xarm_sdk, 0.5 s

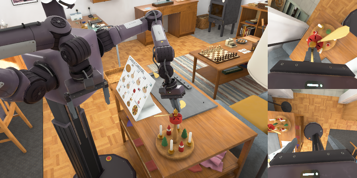R 292 -164 1242, 0 0 -100, -50 -87 0, 110. L 494 184 1016, 35 -12 -93, -93 7 -36, 8. Base. Camera 690 -515 1651, -43 70 -57, 88 47 -9
right.set_servo_cartesian([291.9, -164.0, 1242.1, 179.8, 0.0, -29.9])
right.set_gripper_position(850)
left.set_servo_cartesian([494.1, 183.8, 1016.3, -158.6, -5.1, -96.4])
left.set_gripper_position(58)
base.move(0.0, 0.0, 0.0)

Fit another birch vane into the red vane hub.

right.set_servo_cartesian([292.3, -164.2, 1242.0, 179.8, 0.0, -29.9])
left.set_servo_cartesian([493.7, 182.3, 1006.2, -158.4, -4.4, -96.4])
left.set_gripper_position(60)
base.move(-0.1, 0.0, 0.0)
